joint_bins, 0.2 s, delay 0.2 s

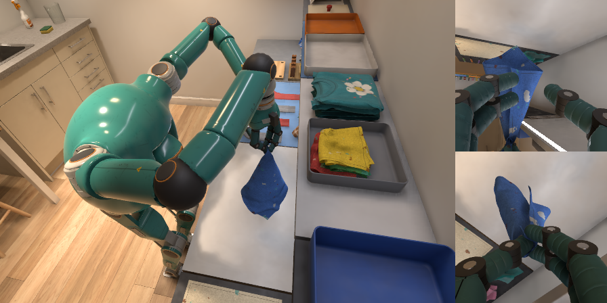R joints 125 47 -68 90 104 -102 24, 488 -41 368, 11 1 -99, 64 76 8, 0, tips 0 -7 144, 12 2 147, -12 3 146. L joints 109 98 -108 127 -16 16 7, 452 157 226, 33 -80 -50, 93 38 0, 26, tips 0 22 145, 12 -21 146, -12 -21 147. Torso joints 430. Base. Camera 526 -557 877, -20 67 -71, 97 22 -7

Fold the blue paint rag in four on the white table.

128 128 128 128 128 128 128 1 128 128 128 128 128 128 128 128 128 130 124 125 132 125 119 133 52 128 128 128 128 128 128 128 128 128 128 128 128 128
